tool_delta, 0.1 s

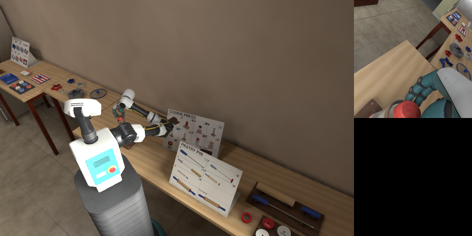R -475 1120 1381, 0 100 -1, -91 1 41, 28, tips 15 24 124, 24 67 126, 6 67 125, -10 43 56, -22 42 51. Base. Camera 1380, -4 64 77, 100 6 0

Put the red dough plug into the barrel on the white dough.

R500500508500500500485t501510498i499495499m500495498r499500501l501499501 B500500500
